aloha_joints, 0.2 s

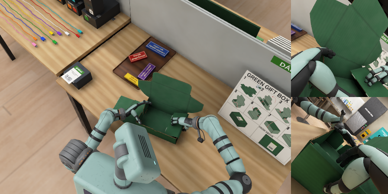R joints 63 49 -51 94 129 -64 -38, 494 -47 64, -2 32 -95, -6 95 32, 52, tips 13 4 105, 18 69 105, 3 68 105. L joints 9 14 4 116 95 -58 42, 472 126 86, 8 -99 -12, -99 -7 -7, 81, tips 20 25 95, 18 -103 95, 6 -106 95. Torso joints 187. Base. Camera -116 -202 1356, 45 26 -85, 48 -88 -1
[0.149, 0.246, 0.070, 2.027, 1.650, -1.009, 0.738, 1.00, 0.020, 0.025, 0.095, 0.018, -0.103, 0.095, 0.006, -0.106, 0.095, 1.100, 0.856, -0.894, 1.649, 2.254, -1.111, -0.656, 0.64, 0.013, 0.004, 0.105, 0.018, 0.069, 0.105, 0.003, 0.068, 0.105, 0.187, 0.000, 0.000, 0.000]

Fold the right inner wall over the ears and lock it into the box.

[0.148, 0.240, 0.071, 2.012, 1.665, -1.007, 0.715, 1.00, 0.013, 0.025, 0.095, 0.018, -0.104, 0.095, 0.003, -0.105, 0.096, 1.156, 0.845, -0.969, 1.645, 2.167, -1.124, -0.570, 0.55, 0.013, 0.003, 0.105, 0.018, 0.057, 0.105, 0.003, 0.063, 0.105, 0.186, 0.000, 0.000, 0.000]
